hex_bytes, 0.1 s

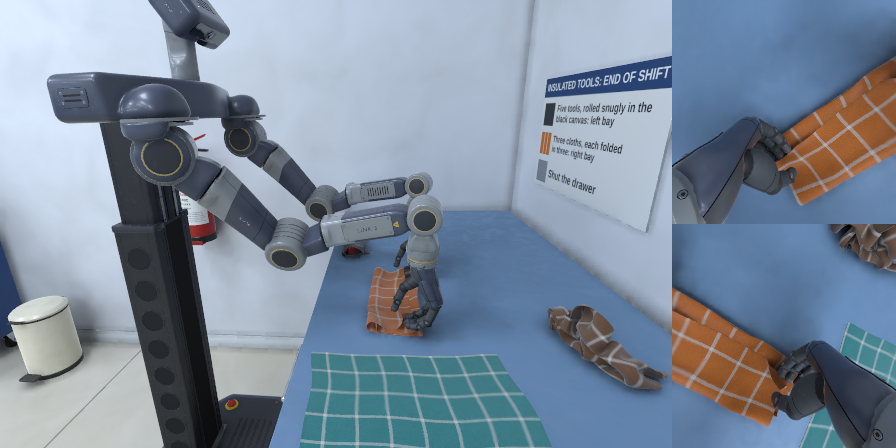R 132 425 690, -59 79 18, 77 62 -15, 23, tips 15 28 124, 21 66 125, 4 66 125, -13 66 122, -27 68 109. L 174 425 925, -62 78 5, -77 -62 14, 22, tips 15 -29 124, 21 -66 125, 4 -65 125, -13 -66 121, -28 -68 109. Base. Camera 1282, -1 30 95, 100 4 0

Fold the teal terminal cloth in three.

8018467D673B8027F0B757FF7F080080080C8018008138008008008008008158008057BC7D08C77F7818B737FF8118008007EF8008007ED8008007ED8008027EF801800800800
